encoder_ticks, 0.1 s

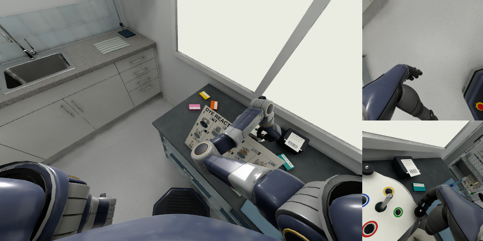R joints -31 46 75 87 -76 -80 60, 427 -420 980, 0 0 -100, -28 -96 0, 23, tips 9 28 124, 23 68 125, 5 63 124, -10 43 56, -22 42 51. L joints 96 17 0 23 -7 -35 -33, 29 468 594, -38 -44 -81, -38 -72 57, 96, tips 15 12 123, 21 -106 124, 4 -106 125, -13 -107 122, -28 -104 102. Torso joints 720. Base. Camera 104 4 1570, 57 2 -82, 4 -100 0
1698,2566,2896,3042,1184,1134,2732,23,9,28,124,23,68,125,5,63,124,-10,43,56,-22,42,51,3142,2242,2045,2305,1973,1655,1674,96,15,12,123,21,-106,124,4,-106,125,-13,-107,122,-28,-104,102,720,0,0,2048

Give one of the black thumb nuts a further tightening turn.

1634,2476,2931,3163,1393,1222,2421,24,9,27,124,23,67,125,5,64,124,-11,43,56,-22,42,51,3141,2242,2045,2303,1973,1656,1675,96,15,12,123,21,-106,124,4,-106,125,-13,-107,122,-28,-104,102,720,0,0,2048
